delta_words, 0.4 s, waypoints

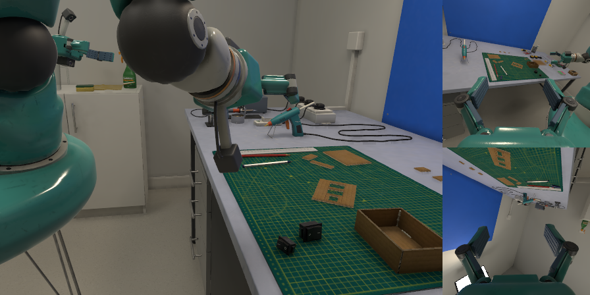R 56 79 462, 45 36 82, -89 30 35, 96. L -318 18 869, 96 7 -28, -25 -26 -93, 96. Camera 299, 1 30 95, 100 -2 0

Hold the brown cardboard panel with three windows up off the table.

R right 120 down 81 away 74 tipnear 15 cw 4 tipleft 17 L right 0 tipaway 0
